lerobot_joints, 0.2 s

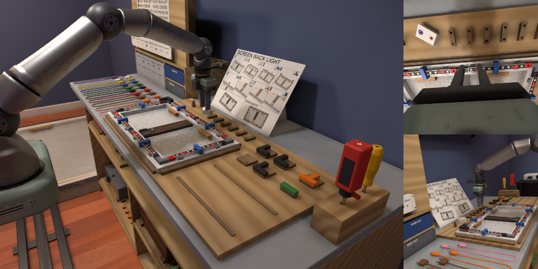R joints -6 51 0 62 0 63 6, 715 76 103, 7 0 -100, 1 -100 0, 30. Torso joints 453. Camera 133 -839 502, 47 76 -44, 85 -53 0
{"j1.pos": -6.4, "j2.pos": 51.0, "j3.pos": 0.1, "j4.pos": 62.3, "j5.pos": -0.4, "j6.pos": 62.9, "j7.pos": 6.3, "grip.pos": 27, "t1.pos": 452.7}

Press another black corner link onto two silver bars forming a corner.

{"j1.pos": -0.8, "j2.pos": 51.7, "j3.pos": 0.2, "j4.pos": 61.1, "j5.pos": -0.1, "j6.pos": 62.5, "j7.pos": 0.6, "grip.pos": 27, "t1.pos": 452.7}
